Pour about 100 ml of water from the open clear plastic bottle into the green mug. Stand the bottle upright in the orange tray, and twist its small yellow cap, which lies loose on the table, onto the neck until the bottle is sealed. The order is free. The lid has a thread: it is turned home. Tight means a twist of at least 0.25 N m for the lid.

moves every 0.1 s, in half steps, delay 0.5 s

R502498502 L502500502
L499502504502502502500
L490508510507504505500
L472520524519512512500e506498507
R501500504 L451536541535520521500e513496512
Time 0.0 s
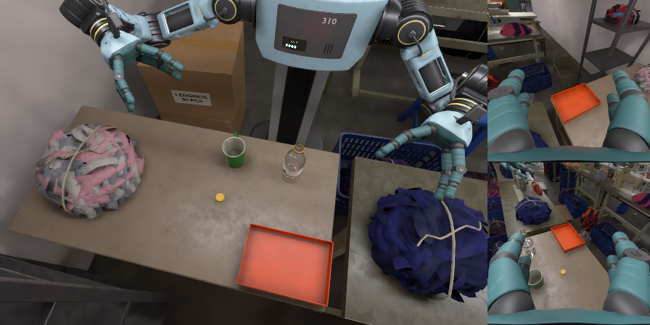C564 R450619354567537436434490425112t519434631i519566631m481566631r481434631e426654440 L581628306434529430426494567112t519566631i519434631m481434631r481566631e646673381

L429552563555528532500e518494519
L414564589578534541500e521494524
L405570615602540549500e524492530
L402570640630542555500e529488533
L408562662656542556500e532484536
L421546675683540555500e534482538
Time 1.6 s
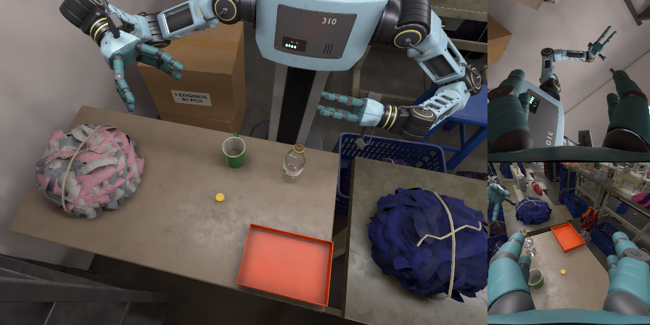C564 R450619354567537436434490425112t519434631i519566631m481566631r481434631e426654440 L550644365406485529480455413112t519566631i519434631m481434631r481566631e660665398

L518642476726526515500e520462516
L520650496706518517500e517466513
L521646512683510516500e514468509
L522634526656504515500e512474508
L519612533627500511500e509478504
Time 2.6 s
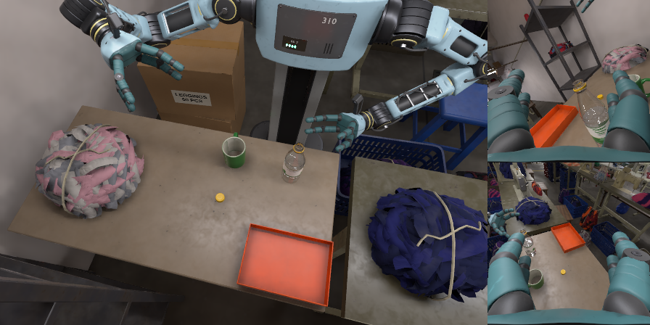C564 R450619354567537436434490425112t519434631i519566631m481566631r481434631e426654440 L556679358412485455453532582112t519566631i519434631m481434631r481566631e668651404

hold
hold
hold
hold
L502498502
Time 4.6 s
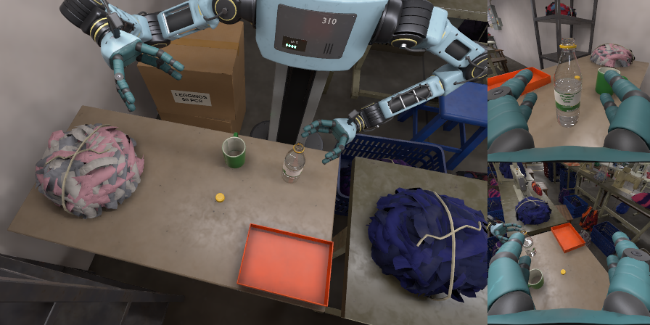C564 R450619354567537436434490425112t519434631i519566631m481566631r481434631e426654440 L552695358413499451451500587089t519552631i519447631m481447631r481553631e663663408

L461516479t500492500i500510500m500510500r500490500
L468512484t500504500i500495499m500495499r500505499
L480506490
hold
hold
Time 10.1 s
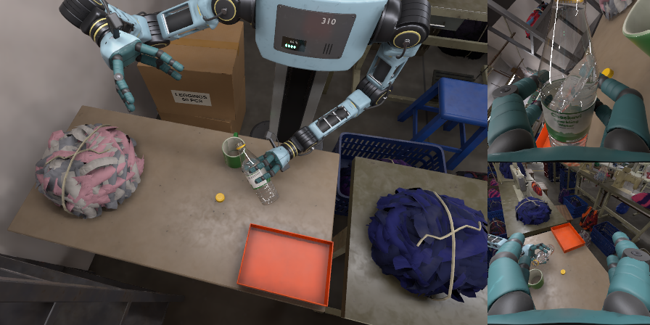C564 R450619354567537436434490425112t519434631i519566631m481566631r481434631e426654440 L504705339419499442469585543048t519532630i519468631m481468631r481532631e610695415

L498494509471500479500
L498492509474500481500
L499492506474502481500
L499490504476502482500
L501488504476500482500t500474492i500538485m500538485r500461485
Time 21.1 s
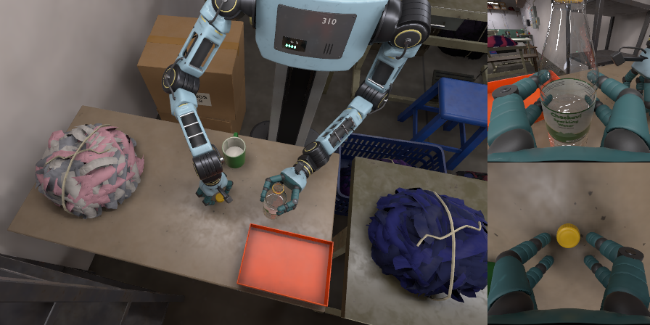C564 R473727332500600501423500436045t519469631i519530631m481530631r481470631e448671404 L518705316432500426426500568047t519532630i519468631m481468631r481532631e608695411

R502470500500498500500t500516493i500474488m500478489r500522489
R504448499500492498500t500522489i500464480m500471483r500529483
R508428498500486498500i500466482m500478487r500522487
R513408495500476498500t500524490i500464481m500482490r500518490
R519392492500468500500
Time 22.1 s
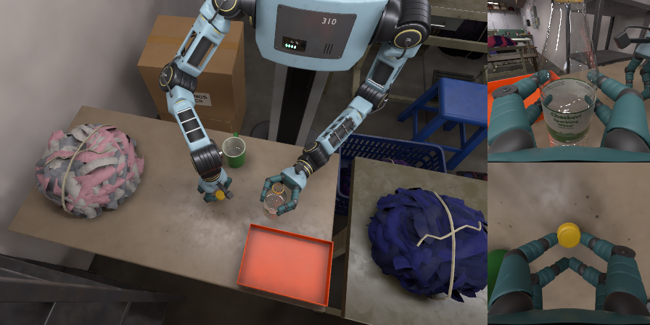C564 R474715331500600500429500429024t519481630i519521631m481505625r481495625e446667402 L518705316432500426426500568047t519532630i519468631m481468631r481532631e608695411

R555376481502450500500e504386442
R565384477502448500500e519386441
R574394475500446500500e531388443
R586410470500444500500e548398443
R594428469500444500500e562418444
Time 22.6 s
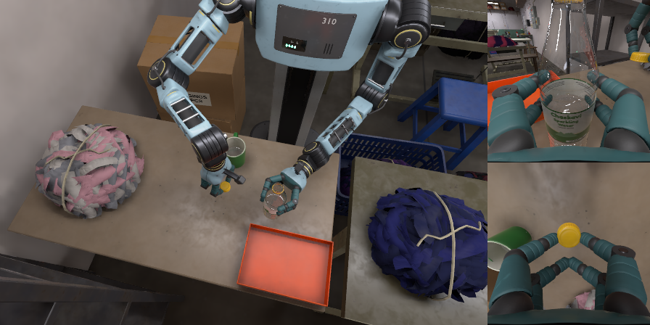C564 R481691328500600499454499411024t519481630i519521631m481505626r481495626e443651392 L518705316432500426426500568047t519532630i519468631m481468631r481532631e609695411

R600450467500444498500
R600468467500446498500
R590484471500452498500
R577492476498460500500
R552496485498474500500
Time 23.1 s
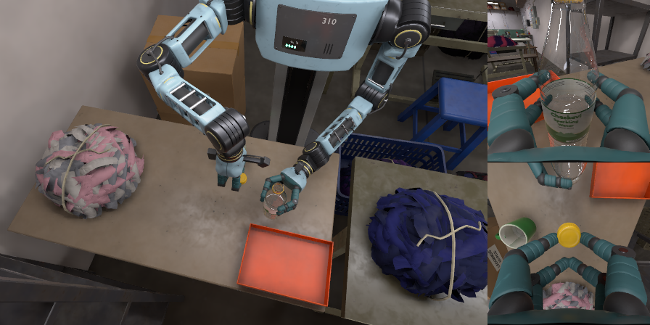C564 R494670323500600500489500401024t519481630i519521631m481505626r481495626e449630380 L518705316433500426426500567047t519532630i519468631m481468631r481532631e608695411

hold
hold
hold
hold
R505510503
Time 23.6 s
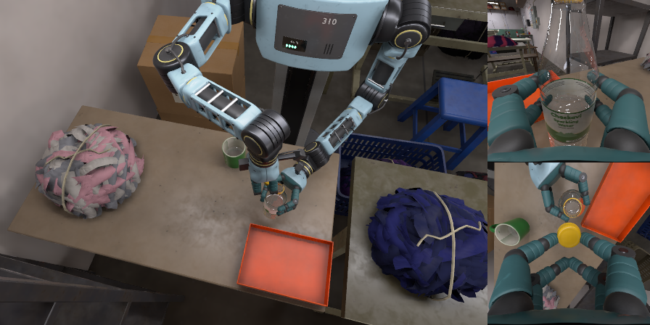C564 R512665317500600501522501402024t519481630i519521631m481505626r481495626e463625372 L518705315433500426426500567047t519532630i519468631m481468631r481532631e608695411

R509524504
R511536506
R512542508
R507538507
R505530505
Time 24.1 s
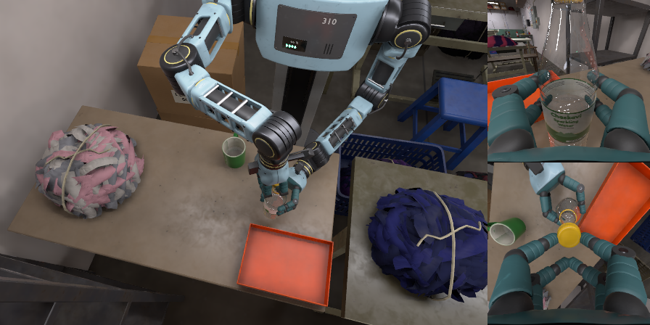C564 R514665316500600500525500403024t519481630i519521631m481505626r481495626e464625372 L518705316432500426426500568047t519532630i519468631m481468631r481532631e608695411

R503518504500500498500
hold
hold
hold
hold
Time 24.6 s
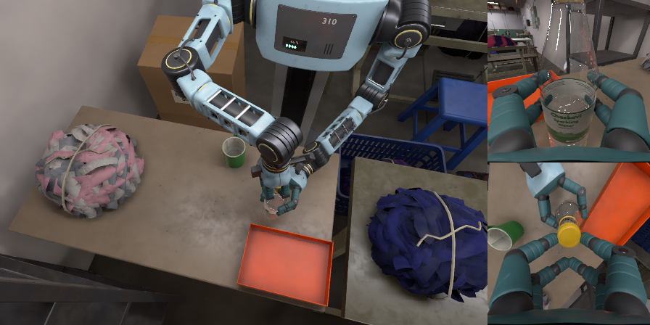C564 R516672317500600500525500403024t519481630i519521631m481505626r481495626e464629372 L518705316432500426426500568047t519532630i519468631m481468631r481532631e608695411

R500502502
R498504502
R498508502
R498510502
R500510502
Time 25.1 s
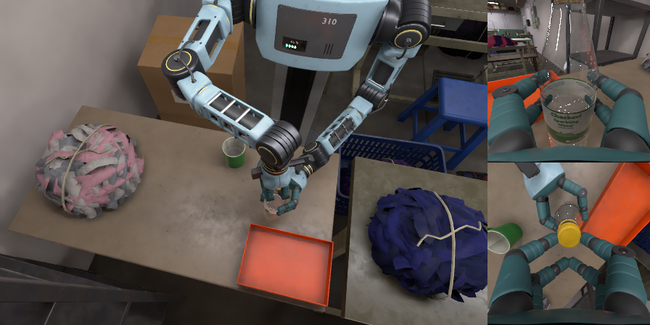C564 R516674317501600500525500403024t519481630i519521631m481505626r481495626e464629372 L518705316432500426426500568047t519532630i519468631m481468631r481532631e608695411

R500510502
R500510502500500502500t500523491i500463480m500482489r500518489
R501510504
R501508504
R500498502500500500500 L500498502500500500500
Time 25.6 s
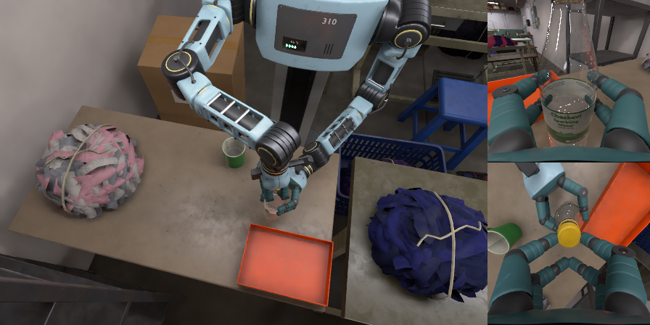C564 R516675317501600500525500403024t519481630i519521631m481505626r481495626e463630372 L518705316432500426426500568047t519532630i519468631m481468631r481532631e608695411

hold
hold
hold
hold
R501500504
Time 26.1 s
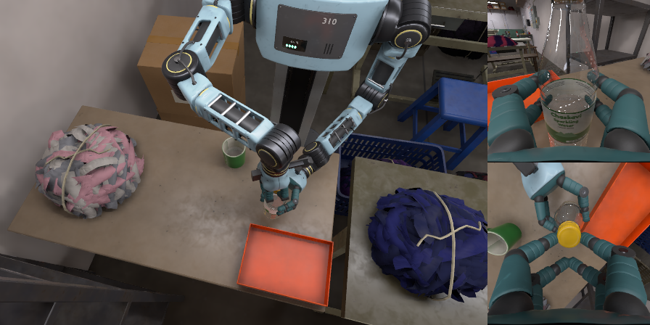C564 R516676317500600500525500403024t519481630i519520630m481505626r481495626e464630372 L518705316433500426426500567047t519532630i519468631m481468631r481532631e608695411

Rt500523491i500464481m500483490r500517490
R499500506500512500500t500520492i500468484m500486492r500514492
R500502508500532502500
R499502515500562502500
R500502520500590500500
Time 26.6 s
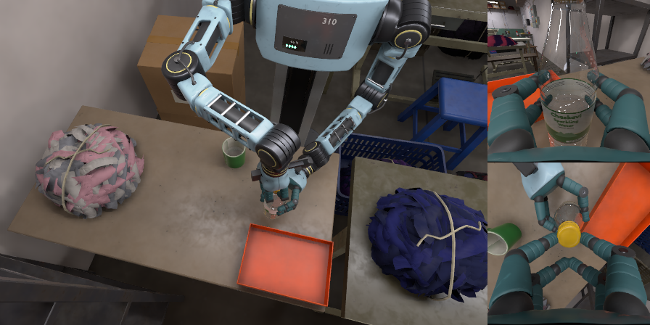C564 R516676317500600500525500403024t519480630i519520631m481505626r481495626e464630372 L518705316433500426426500567047t519532630i519468631m481468631r481532631e608695411

R503502524500608500500t500522491i500465481m500483490r500517490
R507502525500620500500t500523490i500464480m500482489r500518489
R511502524500624500500
R515502522502626500500
R518502519502626500500
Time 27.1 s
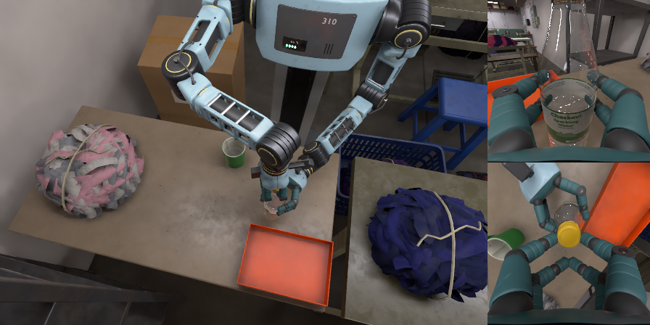C564 R516676318500600500506500400024t518480630i519521631m481505626r481495626e463631373 L518705316432500426426500568047t519532630i519468631m481468631r481532631e608695411

R520502516502626500500
R523502512500626500500
R524502509500626500500
R526502505500626500500
R525502501500626500500
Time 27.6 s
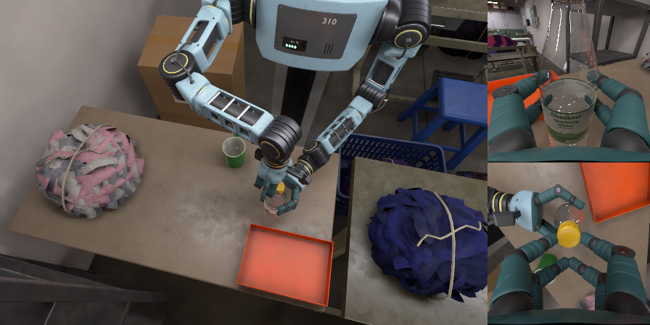C564 R517677322500600499432500427024t518481630i519520630m481505626r481495626e462632373 L518705316432500426426500568047t519532630i519468631m481468631r481532631e608695411

R524502497500626500500e525514493
R523502493500626500500
R522502489500626500500
R520502486500626500500
R515502483500626498500
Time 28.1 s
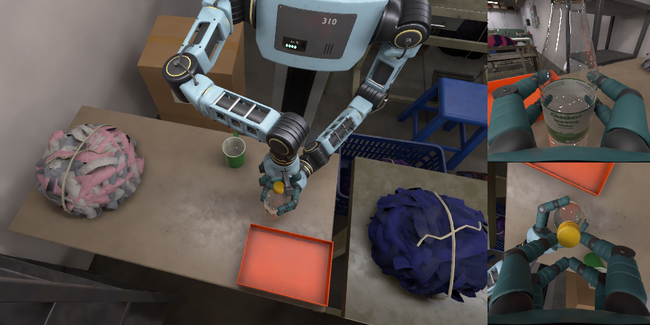C564 R521677323500600500400500503024t518481630i519520630m481505626r481495626e464633372 L518705316432500426426500568047t519532630i519468631m481468631r481532631e608695411

R512502481500626498500
R508502480498626498500
R504502479500626500500
R500502478500626500500
R496502478500626500500
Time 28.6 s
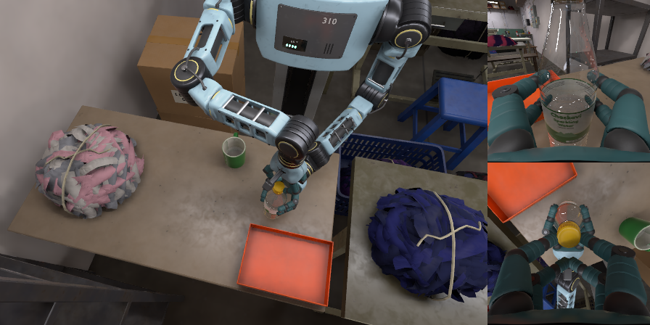C564 R525677321499600500436499577024t518481630i519520630m481505626r481495626e470635371 L518705316432500426426500568047t519531630i519468631m481468631r481532631e608695411

R494502481498614500500
R491502486498598500500
R494502491498570500500
R495502495500542500500
hold
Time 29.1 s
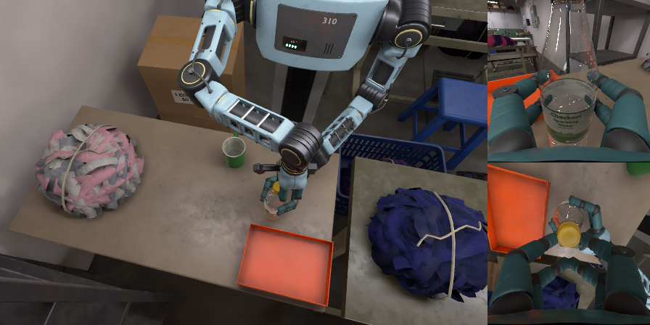C564 R526677317500600500516500599024t518481630i519520630m481505626r481495626e473636370 L518705315432500426426500568047t519531630i519468631m481468631r481532631e608695411

hold
R500500502
hold
Rt500522491i499465482m500483490r500517490
Rt500511497i500482494m500491496r500509496
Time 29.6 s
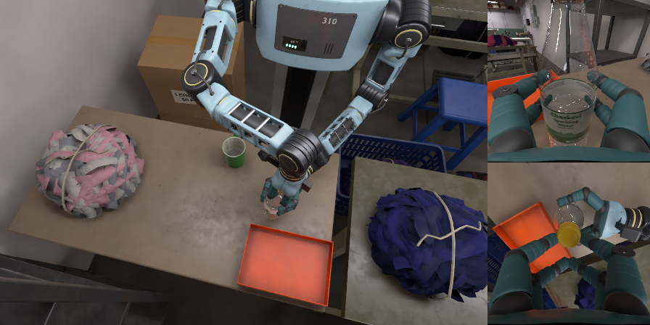C564 R525677314500600500564500577024t518481630i519520630m481505626r481495626e474636370 L518705315432500426426500568047t519531630i519468631m481468631r481532631e608695411

Rt500499500i500501500m500501500r500499500
Rt500498500i500502500m500502500r500498500
Rt500496500i500504500m500504500r500496500
Rt500491500i500509500m500515502r500485502
Rt500490500i500510500m500517504r500483504
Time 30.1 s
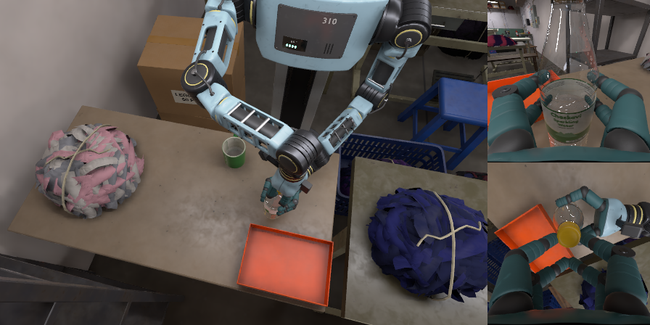C564 R525677314500600500566500576024t518481630i519520630m481505626r481495626e474636370 L518705315432500426426500568047t519531630i519468631m481468631r481532631e608695411

Rt500494500i500505500m500517504r500483504
Rt500499500i500501500m500512503r500488503
hold
Rm500504501r500496501
R499500504
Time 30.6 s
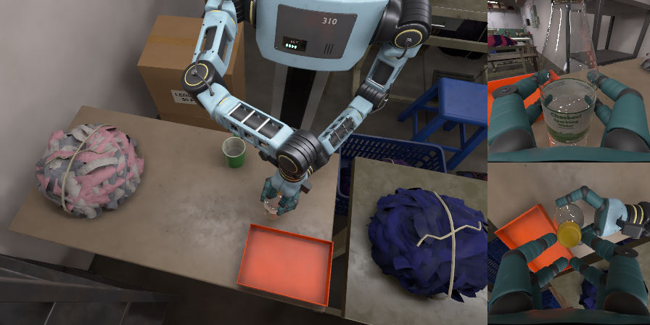C564 R525677314500600500566500576037t518474631i519527631m481513627r481487627e474636370 L518705316432500426426500568047t519532630i519468631m481468631r481532631e608695411

R495500507498500498500m500502500r500498500
R494500509
R495498507
hold
hold
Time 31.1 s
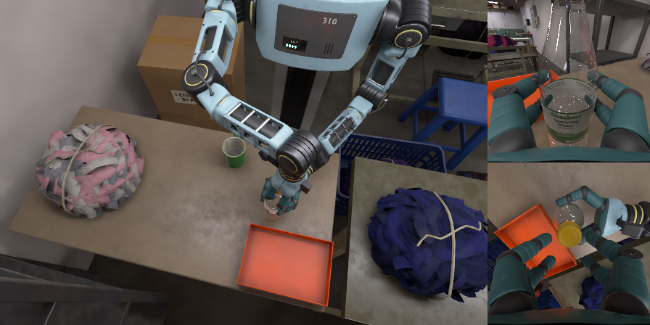C564 R525677314500600500565500576043t518471631i519530631m481528631r481472631e474636370 L518705316432500426426500568047t519532630i519468631m481468631r481532631e608695411

Ri500499500m500499500r500501500
Rt500511500i500488500m500488500r500512500
hold
Rt500511500i500488500m500488500r500512500
Rt501500500i500499500m500499500r500501500
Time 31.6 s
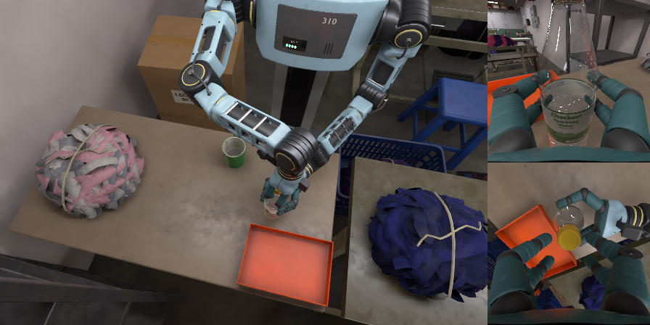C564 R524677315500600499566500576043t518471631i519530631m481530631r481470631e473637370 L518705316433500426426500567047t519532630i519468631m481468631r481532631e608695411

Rt500508497i500485494m500488495r500512495
Rt500517492i500471486m500477488r500523488
Rt500523489i500465481m500470482r500530482
Rt500522490i500466482m500478487r500522487
Rt500518494i500472488m500489496r500511496
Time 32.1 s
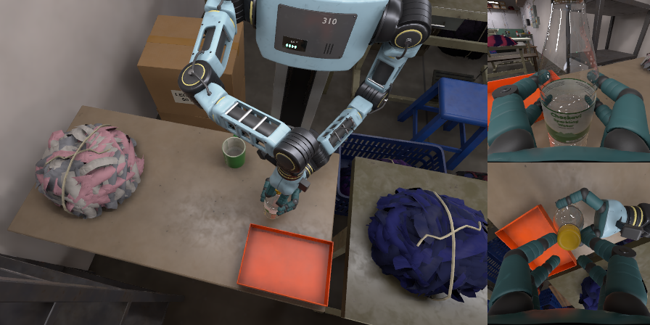C564 R524677315500600499565500576028t518479631i519523632m481518631r481482631e473636370 L518705316433500426426500567047t519532630i519468631m481468631r481532631e608695411

Rt500511498i500481494m500498501r500502501
Ri500482494m500499501r500501501
Rt500511497
hold
hold
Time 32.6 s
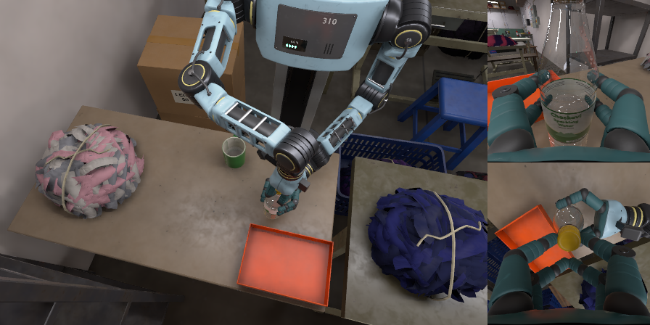C564 R524677315500600499565500576025t519480630i519521631m481505625r481495625e472637370 L518705315433500426426500567047t519531630i519468631m481468631r481532631e608695411

hold
hold
hold
hold
R500500502500512500500
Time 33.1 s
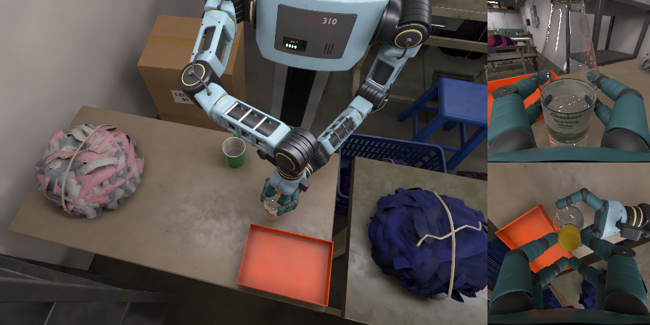C564 R524677315500600499565500576026t519480631i519522631m481507627r481493627e473636370 L518705315432500426426500568047t519531630i519468631m481468631r481532631e608695411

R498500500500524500500
R496500499500534500500
R496500499500538500500e506508499
R496500499500540500500
R496500499500540500500
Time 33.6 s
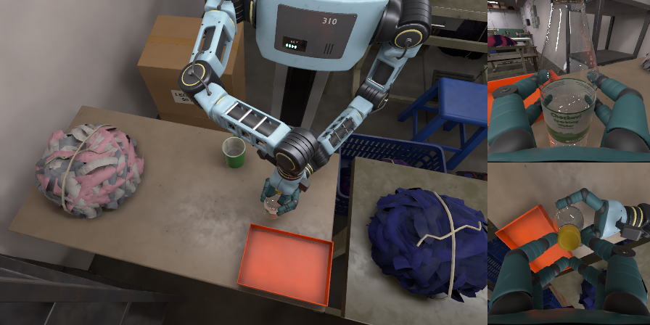C564 R524677315500600499566500575026t519480631i519522631m481507627r481493627e473637370 L518705315432500426426500568047t519531630i519468631m481468631r481532631e608695411

R493500497500540500500t500514495i501477492m500494497r500506497
R493500497500540500500t500511496i501481493m500497498r500503498
R494500499500540500500t500514495i501477491m500494497r500506497
R494500499500540500500t500516494i501474489m500491495r500509495
R494500501500540500500t501518493i501471487m500488493r500512493
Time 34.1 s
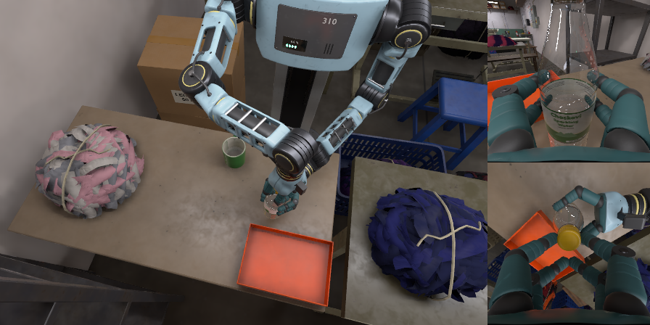C564 R524677314500600500581500559026t519480631i519522631m481507627r481493627e473638370 L518705316432500426426500568047t519531630i519468631m481468631r481532631e608695411

R494500501500540500500t501520491i501467484m500485491r500515491
R494500501500540500500t501522490i501464481m500482489r500518489e494488499
R494500501500540500500t501523489i501463480m500481488r500519488
R494498501500530500500t501523490
hold
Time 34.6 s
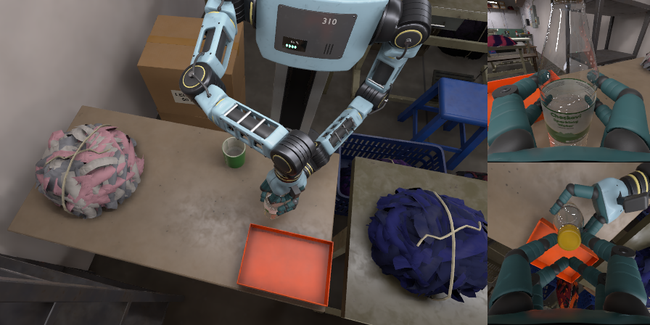C564 R522677314500600500594500535025t518480630i519521631m481506626r481494626e473638370 L518705316432500427427500568047t519531630i519468631m481468631r481532631e609695411

hold
hold
hold
hold
Rt500512496i500480493m500490495r500510495
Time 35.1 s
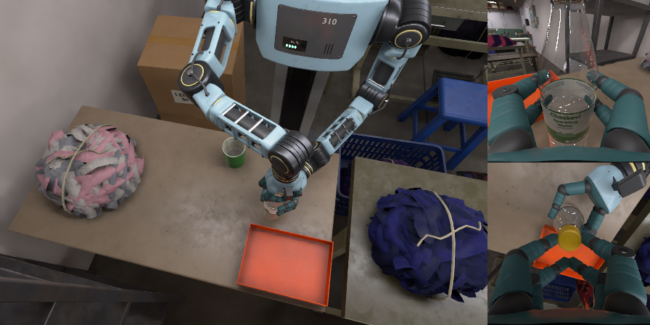C564 R521678314500600500599500512024t518481630i519521631m481505626r481495626e472637370 L518705316432500427427500568047t519531630i519468631m481468631r481532631e609695410

Rt500499500i500499500m500499500r500499500
Rt500498500i500502500m500502500r500498500
Rt501496500i500504500m500504500r500496500
Rt501490500i500510499m500516502r500485502
Rt501485500i500515499m500522504r500478504
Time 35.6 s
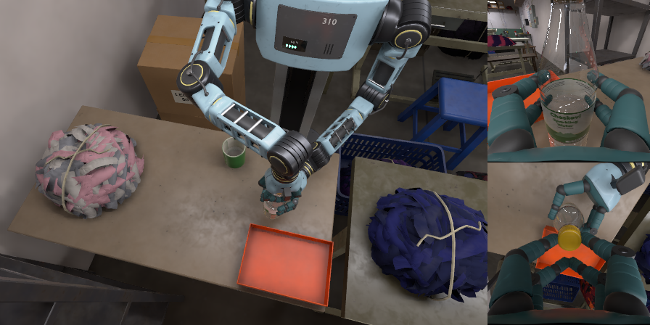C564 R521678314500600500599500511024t518481630i519521631m481505626r481495626e472637370 L518705316432500427427500568047t519531630i519468631m481468631r481532631e609695410

Rt501490501i500510500m500522504r500479504
Ri500504500m500515503r500485503
Rm500509501r500491501
hold
R500494502i500499500m500503500
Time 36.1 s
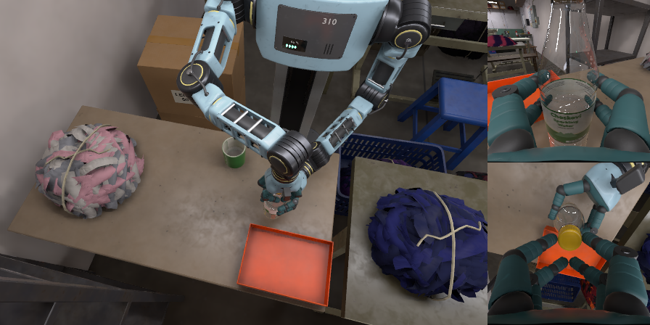C564 R521677313500600500600500510038t518474630i519528631m481513627r481486627e472637370 L518705316432500426426500568047t519531630i519468631m481468631r481532631e608695411

R500482502
R499468506496500499500
R499454515493500497500e478472502
R493448528487500497500e455472511
R488444543478500494500
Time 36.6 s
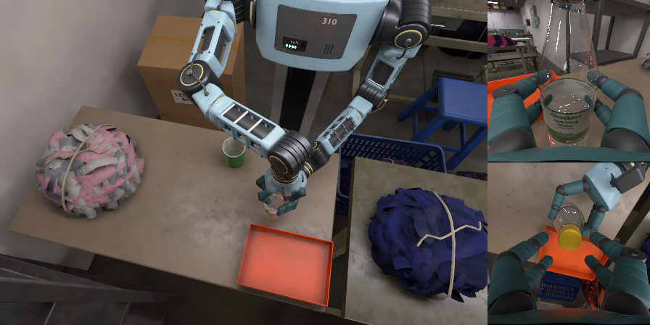C564 R521677313500600500600500510053t519466631i519535631m481533631r481467631e472637370 L518705316432500426426500568047t519531630i519468631m481468631r481532631e608695411

R485444558470500492500
R482444571463500489500
R480446580459500490500
R480448582459500490500
R483458569465500491500
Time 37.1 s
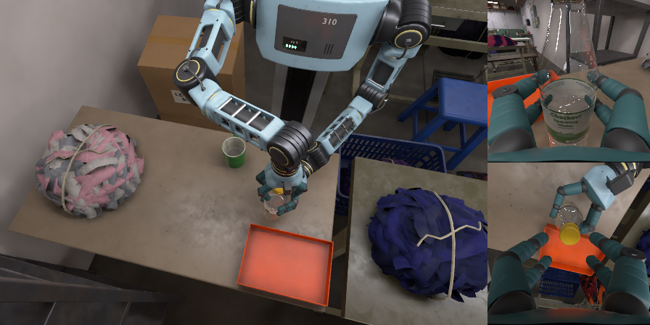C564 R521670316501600495600499510052t519466631i519535631m481534631r481467631e466633372 L518705315432500426426500568047t519531630i519468631m481468631r481532631e608695411

R489472545
R495486524 Le508502490
hold
Le520500478
Le528496468
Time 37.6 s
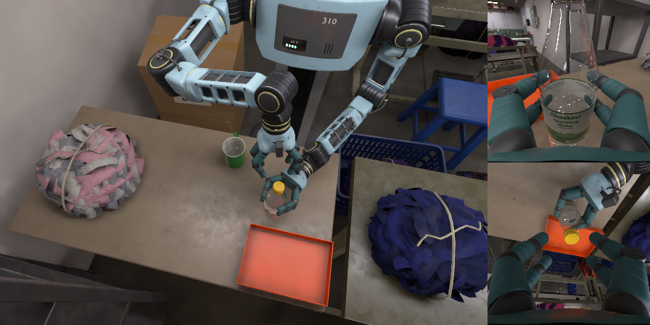C564 R517660328508595469599495510052t519466631i519535631m481534631r481467631e449633381 L518705316432500426426500568047t519531630i519468631m481468631r481532631e608694411

Le541492449
R500494510496500499500 L502490502e534494458
R497486523487500497500 L502480502e514498487
R493484528485500497500 L502462502e501500504
R495488524 L500444502e512496487
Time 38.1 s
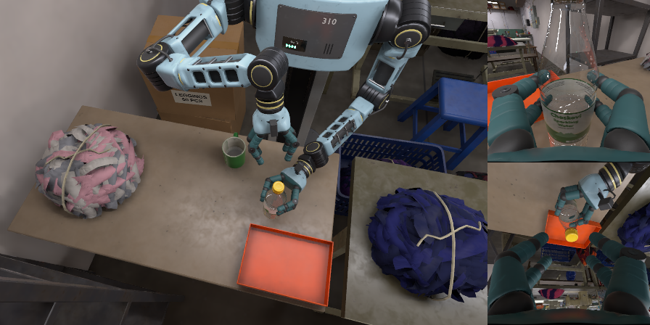C564 R516657332510593463599494511052t519466631i519535631m481534631r481467631e447633383 L518705316432500426426500568047t519531630i519468631m481468631r481532631e611695408

L500434500e530490459
L501430496500498500500e539486439
L505436485500492500500e528486439
L507446474500484500500
L510458457500476500500
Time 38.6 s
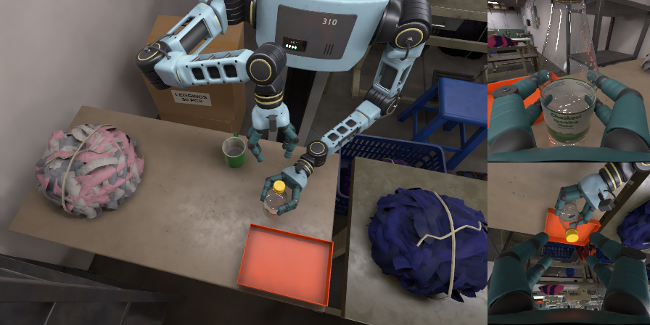C564 R516656335511590458599493511052t519466631i519535631m481534631r481467631e444633385 L518701315433500426426500567047t519531630i519468631m481468631r481532631e615694404

L513472442500468500500
L516484427500462500500
L519492421500458500500
L520496416500454500500
L519498414500452500500
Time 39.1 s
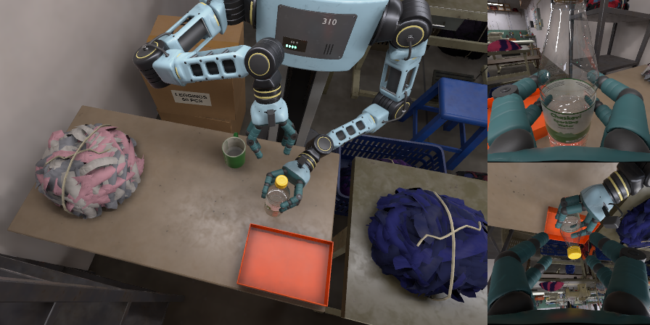C564 R516655335511590457599493511052t519466631i519535631m481534631r481467631e443633385 L519689312437500423423500563047t519531630i519468631m481468631r481532631e619692395

L519498414500452500500
L519498414500452500500
L518498417500454500500
L517498421500458502500
L515498432500462502500e434464448
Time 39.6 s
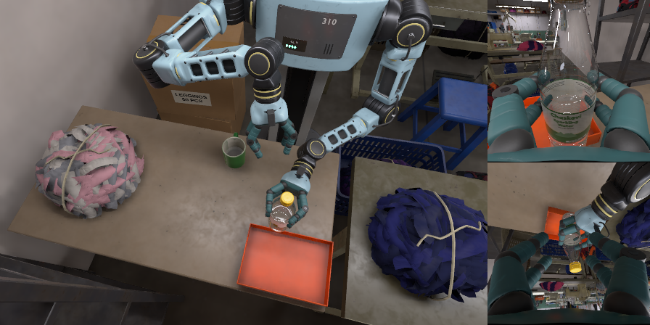C564 R516655336511590457599493511052t519466631i519535631m481534631r481467631e444633385 L523687297459500409409500541047t519531630i519468631m481468631r481532631e605693392

L513496444500468502500e447464450
L508496462500478500500
L506496478
L504496491500494500500
hold
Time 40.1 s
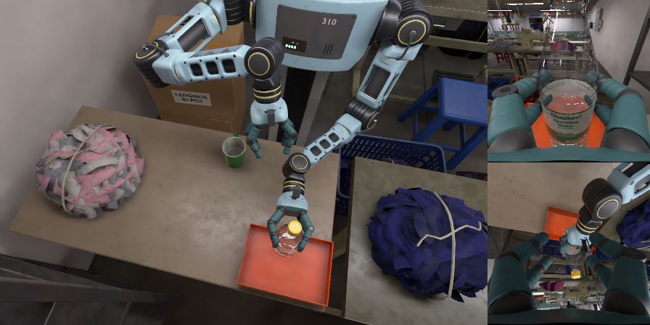C564 R515655336511590457599493511052t519466631i519535631m481534631r481467631e444633385 L527687280488499401401500512047t519531630i519468631m481468631r481532631e590688384

hold
hold
L500500502
L500510502
L500524502
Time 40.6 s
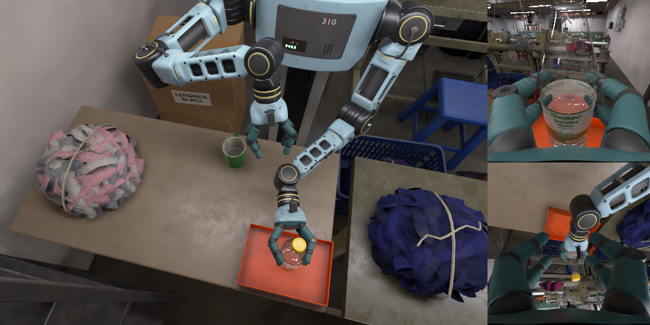C564 R515655336511590457599493511052t519466631i519535631m481534631r481467631e443633385 L528687273501499400400500499047t519531630i519468631m481468631r481532631e585685379

L500540502502500500500
L500552502
L500558502
L500558502502502502500
L501552504
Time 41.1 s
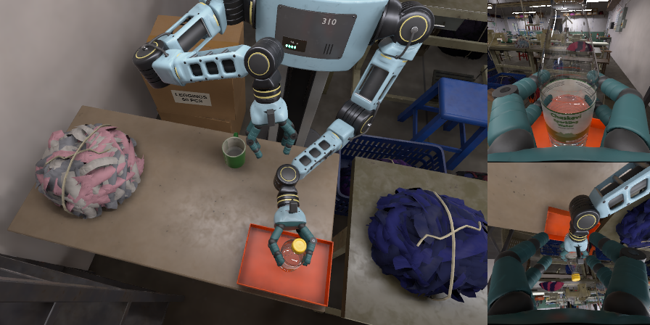C564 R515655336511590457599493511052t519466631i519535631m481534631r481467631e443633385 L528688273501499400400500499047t519531630i519468631m481468631r481532631e585685379

L501542504
L500530502
L502518502
L502510502
hold
